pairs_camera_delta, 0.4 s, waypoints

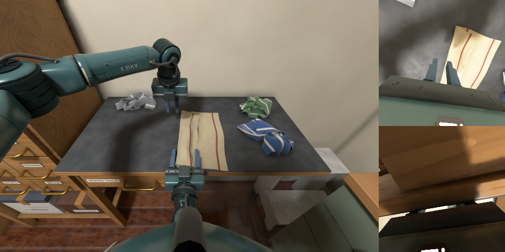R -14 93 519, 0 -66 75, -100 0 0, 64. L -62 -64 573, 0 61 79, 100 1 0, 22. Base. Head 0 42. Camera 1290, 0 -74 -67

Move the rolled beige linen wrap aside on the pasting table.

R: position x=+0 y=-1 z=-1 grip=-20 | L: position x=+0 y=+0 z=+0 | base forward=+0 left=+0 turn_left=+0.0
